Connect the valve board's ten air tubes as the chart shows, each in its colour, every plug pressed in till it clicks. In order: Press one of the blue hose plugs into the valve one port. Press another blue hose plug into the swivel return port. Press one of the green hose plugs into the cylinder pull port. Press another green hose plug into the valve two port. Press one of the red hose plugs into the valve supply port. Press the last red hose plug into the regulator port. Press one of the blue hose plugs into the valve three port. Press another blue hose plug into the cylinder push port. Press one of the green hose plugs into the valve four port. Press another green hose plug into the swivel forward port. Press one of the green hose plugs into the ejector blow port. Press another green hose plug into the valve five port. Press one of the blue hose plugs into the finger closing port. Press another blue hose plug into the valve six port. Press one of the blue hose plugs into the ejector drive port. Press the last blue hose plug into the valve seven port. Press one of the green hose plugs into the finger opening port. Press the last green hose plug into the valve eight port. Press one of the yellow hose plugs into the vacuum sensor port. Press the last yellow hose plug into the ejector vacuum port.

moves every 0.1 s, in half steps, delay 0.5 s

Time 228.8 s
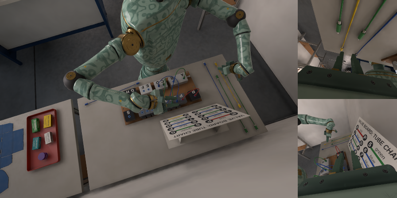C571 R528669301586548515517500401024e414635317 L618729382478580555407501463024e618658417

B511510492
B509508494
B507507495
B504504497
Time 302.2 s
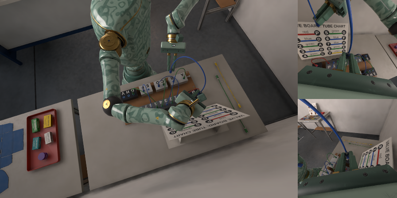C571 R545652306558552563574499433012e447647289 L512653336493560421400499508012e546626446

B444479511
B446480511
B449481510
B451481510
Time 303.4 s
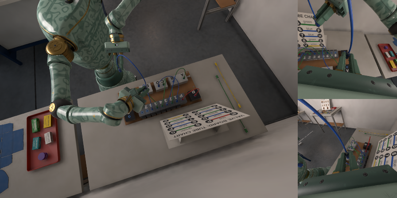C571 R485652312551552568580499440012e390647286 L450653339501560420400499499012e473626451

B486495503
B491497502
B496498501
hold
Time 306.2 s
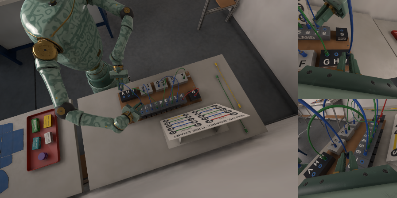C571 R476719314550552570582500442012e380672291 L439719338503560420400500496012e453670451

hold
R505498496 L505500497
R511500490502500499500 L514502491
R522504481 L526504485
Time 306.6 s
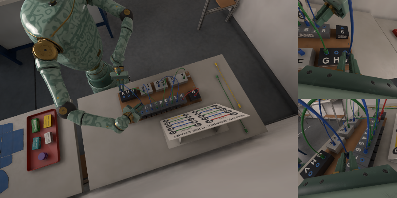C571 R476721314550552570582500442012e381673292 L439721339503560420400500496012e452671451

R527506474502498499500 L535504481
R528508475502498499500 L537504480497502499500
R524510480502500499500 L533506485
R515510486 L520510491
R507512492 L511512495
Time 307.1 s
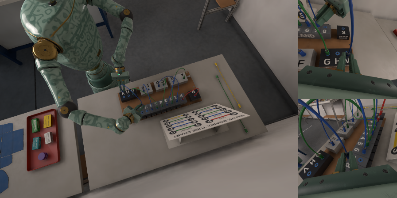C571 R478721311550551570582500442012e385673293 L442722337504560420400500496012e452670450

R503516496 L504516498
R502516499 L500516500
R501516502 L499516503
R499518503 L499514503e498504496
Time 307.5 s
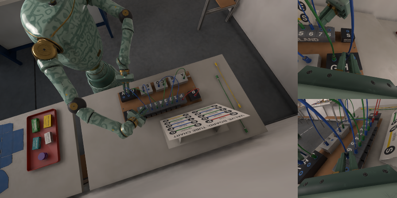C571 R483724307549550571582500443012e395674299 L449723333503559420400500497012e451669447

R499520503 L500514500
R498520505 L500512500
R497516504
hold
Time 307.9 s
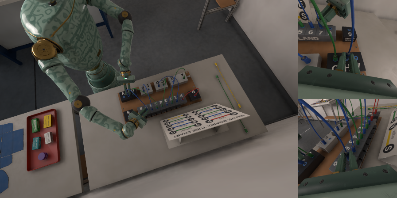C571 R484726306550549571582500443012e398675302 L450727333503559419400500497012e450670446

hold
R498518505 L501516502
R498522505 L501522502
R498524505 L501526502
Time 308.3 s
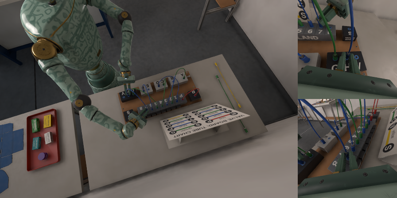C571 R484727306551549571582499442012e399676303 L450727333503558419400501497012e450671446

L500526500
R497522504
R497516504 L501518502505498502500
R497512504 L501512502
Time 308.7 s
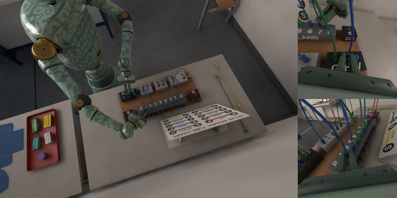C571 R484727306551548571582499442012e400676303 L450728333503558418400501497012e449672446

R497510504 L501506502
R497508504 L501504502
hold
hold
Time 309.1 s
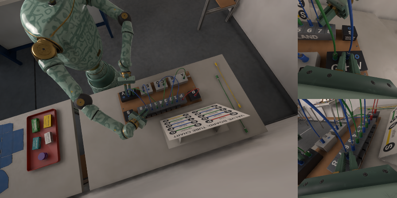C571 R484728306551548571582499442012e400676304 L450729333503557418400501497012e449673446

R500500500500500500500 L500500500500500500500
hold
hold
hold
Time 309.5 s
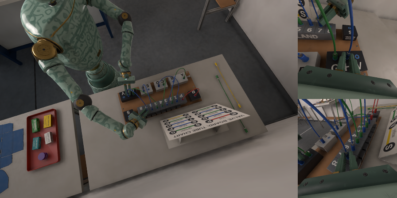C571 R484728306550549571582500442012e399676303 L450729333503558419400500496012e449672446

R500500500500500500512 L500500500500500500512
hold
hold
hold
hold
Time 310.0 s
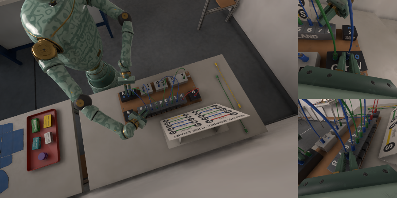C571 R484728306550548572582500443012e400676303 L450729333503558419400500496012e449672446

R498502501498500501500 L499500503
R496504502 L498500505503500501500
R492500497499500503500 L498496510
R489490492 L500488513
R485480483 L499478521
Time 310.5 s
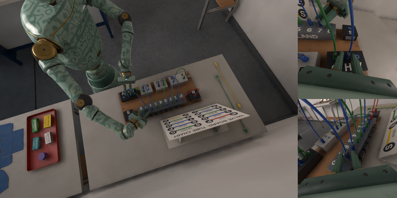C571 R484728306550548572582500443024e400676304 L450729333503558419400500496024e449672446

R483472477 L498472528
R483460477 L498466528
R486448480 L498462523
R491430486 L500462518503500501500
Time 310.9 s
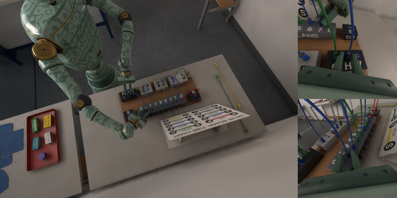C571 R483728305550550571582501443024e398676302 L450728335503559419400500496024e450671447

R495414494 L501460515504500503500
R497402499 L501458517507500506500
R497398504500500500500 L503458525511498508500e517438507
R498396510497502499500 L506458535517496512500e517426507
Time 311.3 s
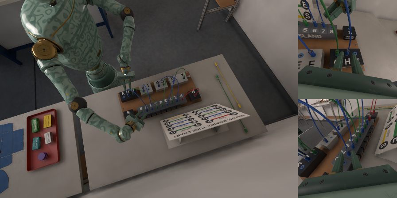C571 R480720300550550571582500442024e393672297 L449721340503559419400500496024e454668454

R497398517496504500500 L507458543524496517500e514426515
R493402528492506502500 L510458553529494519500
R491408537490508502500 L511458561533492522500
R489420547487510502500 L511462570538492524500
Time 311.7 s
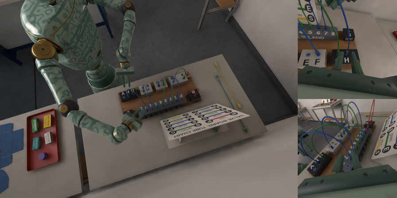C571 R479700299550550571582500442024e387664291 L450713344501563423400496495024e457659456

R486432553483512501500 L513462578542490524500
R484450559481514502500 L515466583547488524500
R481468562481516502500 L516470590550486525500
R481484567479516503500 L515476592551484522500
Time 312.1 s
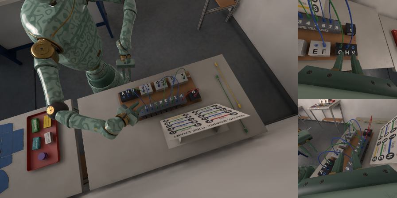C571 R478680305553555565579498438024e379655286 L452704355495577436402484488024e460644460

R481494567479518503500 L517482596554482521500
R480500569478518504500 L518490598557482517500
R479502568478518506500 L518494598558482515500
R479502568478518504500 L518496598559482512500
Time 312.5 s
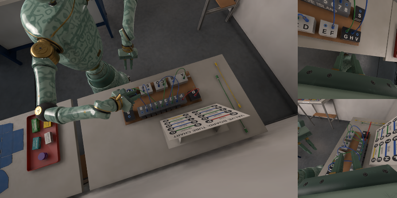C571 R475669317558563552572490431024e372650284 L455697372485591462407474473024e460633464

R479502568479518503500 L520496597557482508500
R480500560481516502500 L517496587554484506500
R483498552484514503500 L514496575546488504500
R487500537487510502500 L511496555534492502500
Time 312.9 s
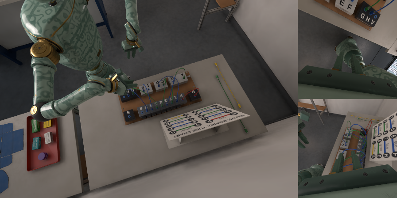C571 R470669331562571533563480425024e372647284 L459694392475597497416477451024e458625463

R491500524492506502500 L508498536522494500500
R495500513 L504498518513498500500
R498498505 L501498506506500499500
R498498501500500500500
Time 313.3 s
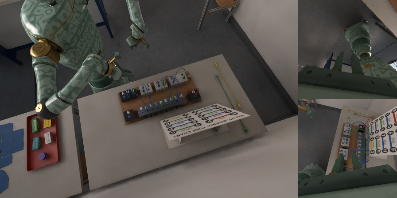C571 R466669344564576515554470422024e381645286 L462693411469591528424494436024e456620459

hold
R500500500
R500500500
hold
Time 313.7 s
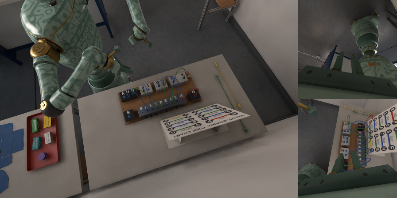C571 R465669347564576511552468421024e385643288 L463693415467587537425500433024e455619457

R500500500 L498502501
hold
hold
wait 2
B501500500
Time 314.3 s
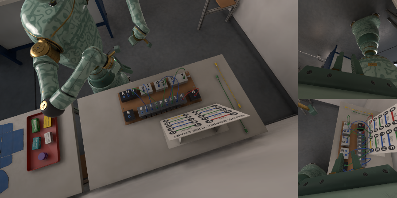C571 R465669347564576511552467421024e385643288 L463693415468587537425501433024e455619457

B502501499
B503502499
L501500502 B504502498
B506502498
B507503497
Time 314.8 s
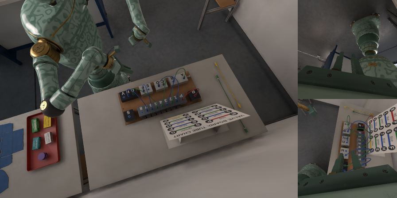C571 R465669347564576511552467421024e385644288 L463693415468587537425501433024e455620457

B508504497
B509504497
B510504496
B511505495
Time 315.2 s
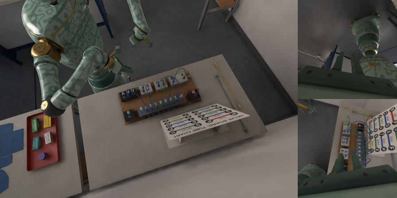C571 R467669347564576510552467421024e386644288 L465693415468587537425501434024e457620457

B512506495
B513506495
R499500503 B515506495
B516507494
